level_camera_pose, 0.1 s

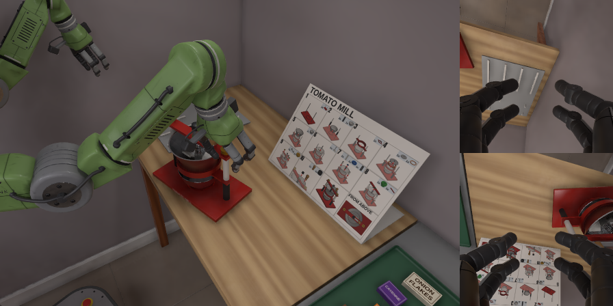R -1 481 553, 21 95 22, -72 0 69, 46, tips 19 -31 146, 18 31 147, -18 31 146, -18 -31 147. L -444 492 1014, 21 95 22, -72 0 69, 44, tips 18 30 147, 18 -30 146, -18 -30 146, -18 30 146. Base. Camera 794, 0 65 76, 100 0 0
R500620388521595522428500569046t500500500i500500500m500500500r500500500 L389623503521595522428500569044t500500500i500500500m500500500r500500500 B500500500

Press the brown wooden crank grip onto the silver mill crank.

done
